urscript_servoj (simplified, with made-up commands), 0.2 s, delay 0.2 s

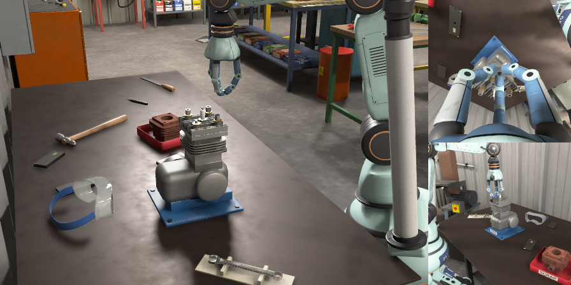R joints -7 -2 92 -2 80 -140, 397 40 295, 0 -1 -100, -84 55 -1, 7, tips 0 -12 146, 10 6 146, -10 5 146. Torso joints 207. Base. Camera -22 1242 711, 32 -86 -41, -94 -34 0
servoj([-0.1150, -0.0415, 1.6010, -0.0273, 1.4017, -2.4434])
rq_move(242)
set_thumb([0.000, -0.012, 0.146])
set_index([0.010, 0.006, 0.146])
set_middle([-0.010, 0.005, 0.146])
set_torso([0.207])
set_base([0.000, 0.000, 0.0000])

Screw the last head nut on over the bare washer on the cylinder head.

servoj([-0.3604, 0.0612, 1.4422, -0.0642, 1.4688, -2.7046])
rq_move(255)
set_thumb([0.000, 0.001, 0.139])
set_index([-0.005, -0.003, 0.137])
set_middle([0.005, -0.003, 0.136])
set_base([0.000, 0.000, 0.0004])
